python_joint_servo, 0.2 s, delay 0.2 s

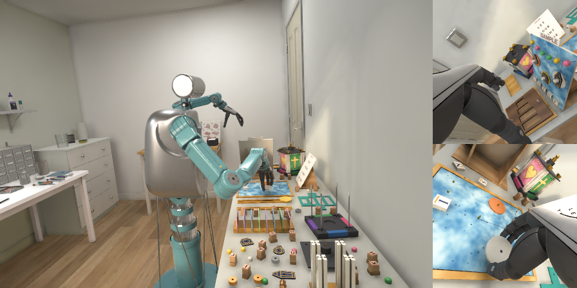R joints 41 31 -49 110 45 -69 3, 457 -71 45, 0 1 -100, 61 79 0, 50, tips 15 13 124, 22 79 126, 4 78 125. L joints 60 113 -32 129 105 -62 17, 360 400 334, 0 0 -100, -99 17 0, 96, tips 15 12 123, 21 -106 124, 4 -106 125. Torso joints 296. Base. Camera 157 -1327 507, 4 98 -17, 99 -6 -8
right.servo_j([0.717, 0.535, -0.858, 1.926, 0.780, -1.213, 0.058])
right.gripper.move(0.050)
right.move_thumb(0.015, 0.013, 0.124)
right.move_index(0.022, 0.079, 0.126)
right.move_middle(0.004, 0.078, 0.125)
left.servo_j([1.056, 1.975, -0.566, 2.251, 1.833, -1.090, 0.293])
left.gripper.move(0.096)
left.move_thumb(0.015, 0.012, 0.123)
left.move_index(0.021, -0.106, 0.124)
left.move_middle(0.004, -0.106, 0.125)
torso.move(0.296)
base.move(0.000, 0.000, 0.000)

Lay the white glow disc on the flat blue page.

right.servo_j([0.708, 0.491, -0.867, 1.870, 0.705, -1.188, 0.102])
right.gripper.move(0.035)
right.move_thumb(0.016, 0.020, 0.123)
right.move_index(0.021, 0.075, 0.125)
right.move_middle(0.004, 0.076, 0.124)
left.servo_j([1.056, 1.975, -0.567, 2.251, 1.834, -1.089, 0.292])
